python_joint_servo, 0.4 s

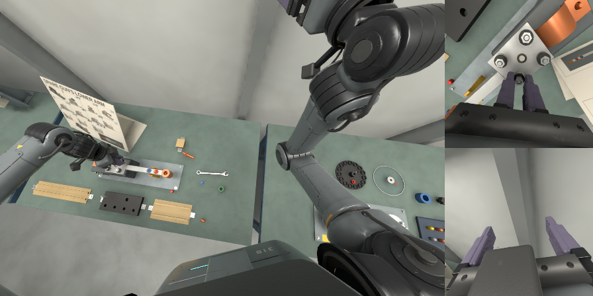R joints 43 5 -5 136 8 -97 -1, 538 -240 669, 99 0 -14, 0 -100 0, 94. L joints 81 62 -102 90 -71 -4 43, 469 425 150, 0 0 -100, 96 27 0, 19. Torso joints 583. Base. Camera 211 -11 827, 30 -7 -95, -21 -98 0
right.servo_j([0.752, 0.092, -0.086, 2.372, 0.137, -1.692, -0.013])
right.gripper.move(0.094)
left.servo_j([1.421, 1.084, -1.775, 1.570, -1.234, -0.070, 0.758])
left.gripper.move(0.019)
torso.move(0.583)
base.move(0.000, 0.000, 0.000)

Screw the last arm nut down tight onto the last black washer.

right.servo_j([0.754, 0.091, -0.086, 2.371, 0.137, -1.693, -0.013])
left.servo_j([1.360, 1.091, -1.683, 1.567, -1.270, -0.098, 1.676])
